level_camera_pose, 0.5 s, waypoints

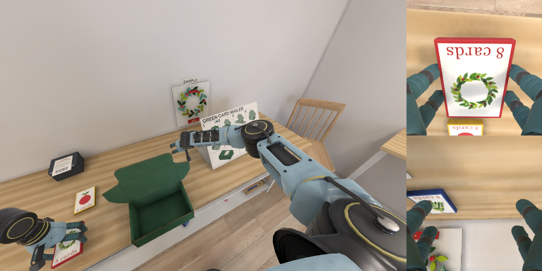R -128 571 577, -27 76 59, -91 0 -41, 98, tips 18 -57 131, 19 57 131, -19 57 131, -19 -57 131. L -479 602 126, -2 100 5, -86 0 -51, 74, tips 19 45 131, 19 -45 131, -19 -45 131, -19 45 131. Base. Camera 1458, 0 64 77, 100 0 0
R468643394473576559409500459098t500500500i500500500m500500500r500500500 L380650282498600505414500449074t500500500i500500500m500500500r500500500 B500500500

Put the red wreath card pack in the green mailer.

R468643394473577559409500459098i500501500 L418631275498600504413501451059t500489500i500518499m500518499r500483499
